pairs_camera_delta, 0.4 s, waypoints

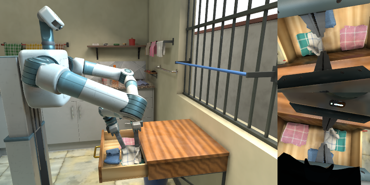R -97 333 1106, 36 89 27, 16 22 -96, 3. L -12 329 1120, 6 97 24, -16 -23 96, 2. Base. Camera 1372, -1 -97 -23

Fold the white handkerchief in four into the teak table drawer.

R: position x=-4 y=+15 z=+44 rotation rx=+0.1 ry=-0.1 rz=+0.0 grip=-3 | L: position x=-4 y=+17 z=+44 rotation rx=+0.1 ry=+0.0 rz=+0.0 grip=+3
